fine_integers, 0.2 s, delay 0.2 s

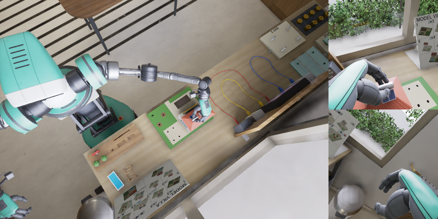R 436 -401 273, 19 -1 -98, 98 0 19, 32, tips 15 23 124, 23 70 125, 7 71 125, -10 40 66, -22 39 59. L 556 539 199, 0 -49 -87, -100 -1 0, 10, tips 15 -35 124, 23 -60 125, 6 -60 125, -11 -43 56, -22 -42 51. Base. Camera 639 253 1261, -21 15 -97, 58 82 1
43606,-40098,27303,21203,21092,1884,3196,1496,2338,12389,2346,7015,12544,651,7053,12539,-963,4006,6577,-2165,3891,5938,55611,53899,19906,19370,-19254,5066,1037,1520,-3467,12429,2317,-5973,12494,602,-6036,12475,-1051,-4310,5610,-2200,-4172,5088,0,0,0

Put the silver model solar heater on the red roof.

43639,-40075,27304,21202,21093,1878,3184,1505,2346,12391,2342,7010,12546,653,7048,12542,-963,4005,6584,-2150,3893,5948,55614,53903,19756,19368,-19244,5038,1504,1517,-3149,12440,2345,-6247,12489,608,-6291,12478,-1026,-4298,5588,-2161,-4172,5085,14,-7,2
